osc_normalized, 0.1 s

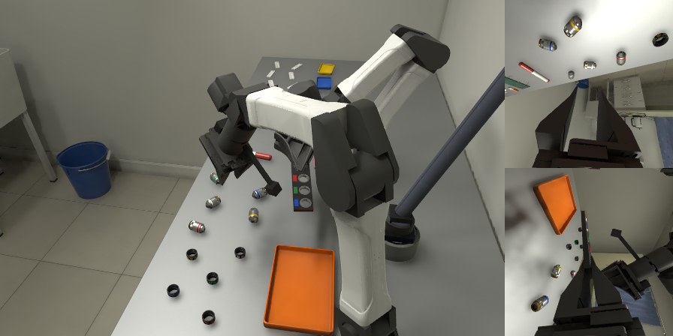R 223 -68 139, 25 94 -21, -5 23 97, 7. L 375 -1 143, 43 -36 -83, 66 75 1, 38. Camera 153 681 687, 19 -79 -59, -98 -22 -3

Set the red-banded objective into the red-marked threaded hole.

[0.000, 0.000, 0.000, 0.000, 0.000, 0.000, 1.00, 0.045, 0.042, -0.094, -0.016, -0.009, 0.110, -0.02]
